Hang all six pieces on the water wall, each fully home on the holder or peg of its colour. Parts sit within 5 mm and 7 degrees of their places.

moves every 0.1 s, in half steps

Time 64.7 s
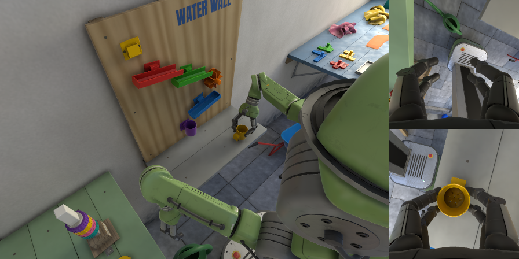C549 R546697415475589463417500556040t519471646i518528646m482528646r482472646e596626369 L478676302517598493550498586060t519538646i518462646m482462646r482538647e537621275

R501468489519456519500
R497460485527438526500
R489452478531428528500
R480444474533426527500
R474438472532428526500
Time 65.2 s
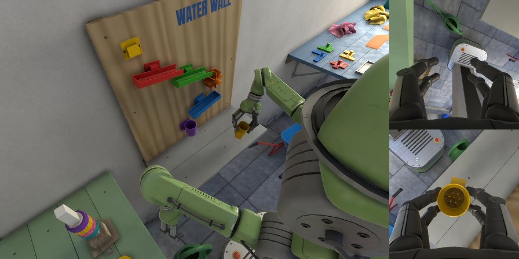C549 R544685411473592471404471500040t519471646i518528646m482528646r482472646e598626361 L478676302517598493550498586060t519538646i518462646m482462646r482538647e537621275

R466430470531430523500
R461426470530430520500
R457422470530432520500
R452420470529434518500
R451418469528436515500
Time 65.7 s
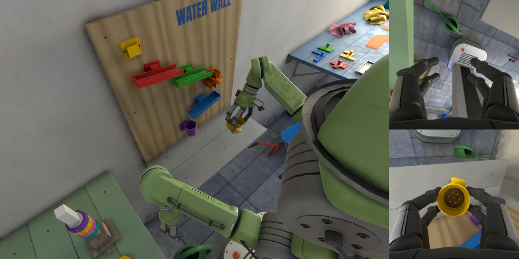C549 R533665403471593479432464436040t519471646i518528646m482528646r482472646e598622356 L478676302517598493550498586060t519538646i518462646m482462646r482538647e537621275

R449418468528438515500
R448416470526438514500
R445414471527440512500
R444414473527440512500
R443414472527440510500
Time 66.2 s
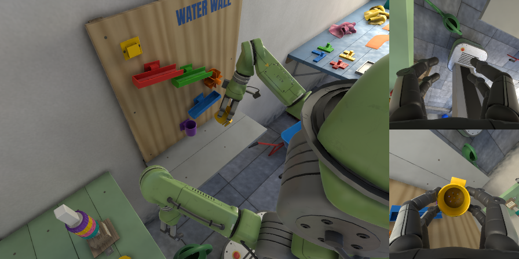C549 R519643396469594487482481403040t519471646i518528646m482528646r482472646e591614357 L478676302517598493550498586060t519538646i518462646m482462646r482538647e537621275

R442412473528442508500
R442412473528442508500
R442414473528442508500
R442414473528440508500
R441412475528440506500
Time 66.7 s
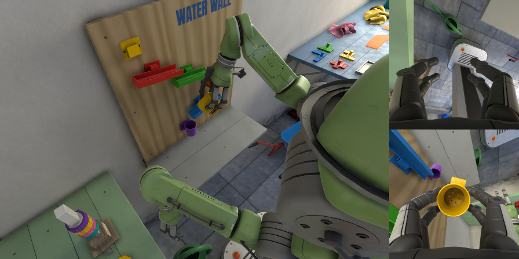C549 R504622390468595493531504405040t519471646i518528646m482528646r482472646e579600358 L478677302517598493550498586060t519538646i518462646m482462646r482538647e537621275

R442412478529442504500
R442414478529442504500
R442416478529440504500
R441416480530438503500
R442416481531438501500
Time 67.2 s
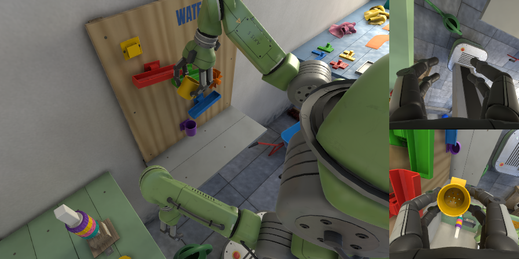C549 R488600384467594501575526439040t519471646i518528646m482528646r482472646e566581358 L478677302517598493550498586060t519538646i518462646m482462646r482538647e537621275

R442418481531438501500
R443422483532436499500
R444424486533434497500
R447428490534432496500e452438492
R450432492536430496500e452446492 Le499500502
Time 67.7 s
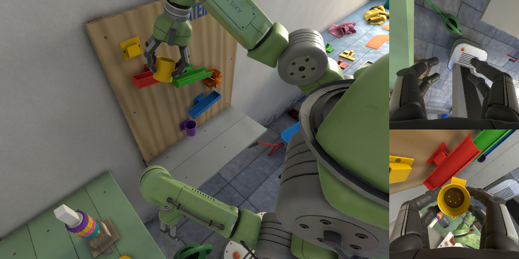C549 R470577379467594509594532508040t519471646i518528646m482528646r482472646e553561356 L478677302517598493550498586060t519538646i518462646m482462646r482538647e537621275

R455438494537428495500e456454493 Le497504501
R462448498539426491500e461462493 Le497506501
R469456499539426491500e465470493 Le497506501
R480466503537430490500e476482494 Le497506501
R491474504532440490500e485490494
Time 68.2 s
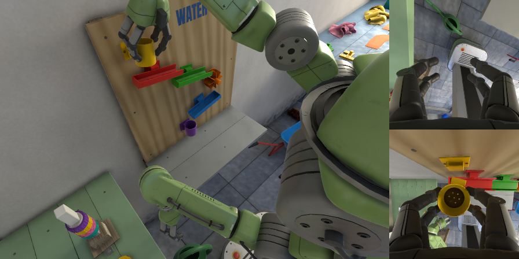C549 R460564379466592519568510573040t519471646i518528646m482528646r482472646e544550354 L478677302517598493550498586060t519538646i518462646m482462646r482538647e537622275

R499470502519464494500
R503466499507486499500
R504476500
hold
hold
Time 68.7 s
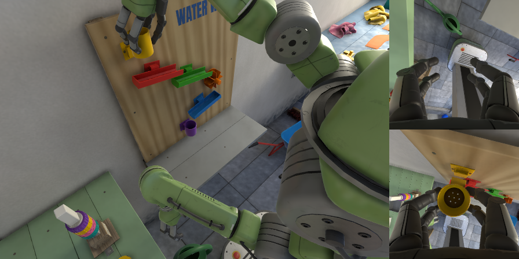C549 R459559379465591521555502584040t519471646i518528646m482528646r482472646e543546354 L478677302517598493550498586060t519538646i518462646m482462646r482538647e537622275

hold
hold
hold
R507498499
hold
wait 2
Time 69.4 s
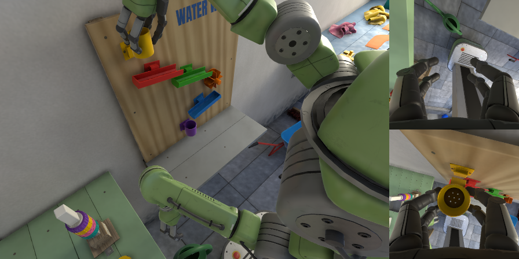C549 R459559379465591521555502583040t519471646i518528646m482528646r482472646e543547354 L478677302517598493550498586060t519538646i518462646m482462646r482538647e537622275

R497490510503500499500
R489484521504502500500
R484490526504502502500
R487502520504500502500
R493510512
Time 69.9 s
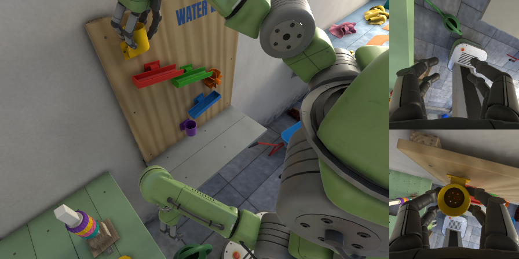C549 R456557384465591524556500583040t519471646i518528646m482528646r482472646e540544355 L478677302517598493550498586060t519538646i518462646m482462646r482538647e537622275

R500514504
R504516500
R504514500
R503514499
R503516499
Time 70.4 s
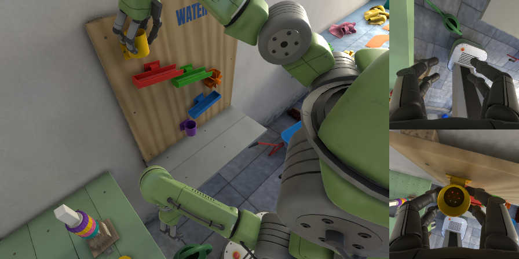C549 R455562385464590524555500583040t519471646i518528646m482527646r482472647e540548356 L478677302517598493550498586060t519538646i518462646m482462646r482538647e537622275

R504512500
hold
hold
hold
R504510500
R504522500t500506499i500490498m500492498r500510497
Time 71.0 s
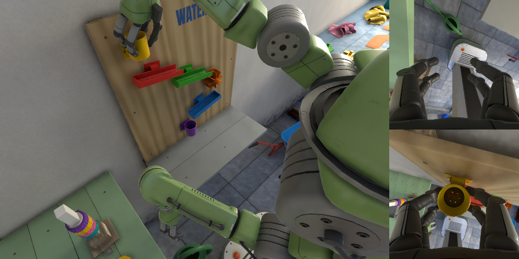C549 R455564385464590524555500583040t519471646i518528646m482527646r482472647e540550356 L478677302517598493550498586060t519538646i518462646m482462646r482538647e537622275

R504520500t500502499i500497499m500497499r500504499
R504508500t500499500i500501500m500501500r500499500
R504500500t500499500i500501500m500501500r500499500
Rt500498500i500502500m500502500r500498500
Rt500498500i500502500m500503500r500498500
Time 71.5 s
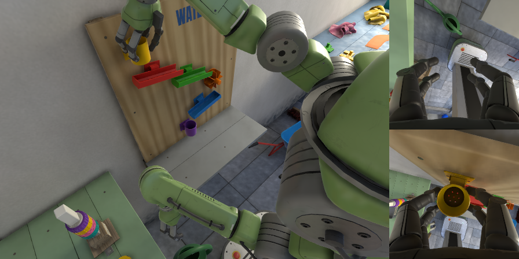C549 R455567385465590524555500583045t519469646i518530646m482529646r482469647e541552356 L478677302517598493550498586060t519538646i518462646m482462646r482538647e537622275

R504496500t500495500i500507500m500507500r500494500
R505480498t500493500i500508500m500508500r500493500
R507462495t500495500
R519456481
R536460462
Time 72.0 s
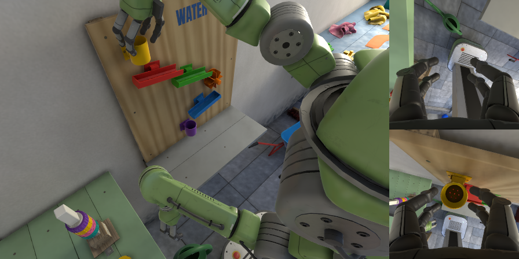C549 R457560382464590524555500583059t519462646i518538646m482537646r482462647e541548355 L478677302517598493550498586060t519538646i518462646m482462646r482538647e537622275

R555472439
R566484427
R560494434
R542498455m500501501e521514477
R521500477
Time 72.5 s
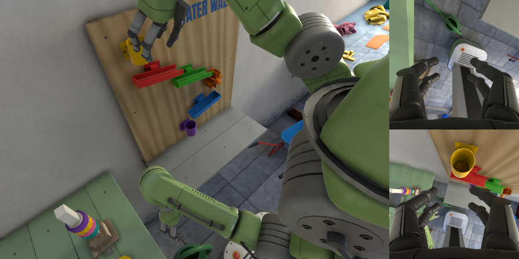C549 R470557367464590524555500583060t519462646i518538646m482538647r482462647e551550347 L478677302517598493550498586060t519538646i518462646m482462646r482538647e537622275

Re499502497 Le500494500
hold
hold
hold
hold
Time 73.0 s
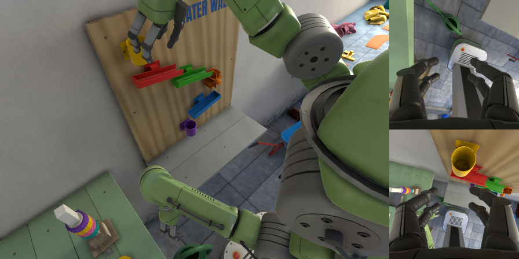C549 R470557367464590524555500583060t519462646i518538646m482538647r482462647e551551346 L478677302517598493550498586060t519538646i518462646m482462646r482538647e537622275

hold
hold
hold
hold
hold
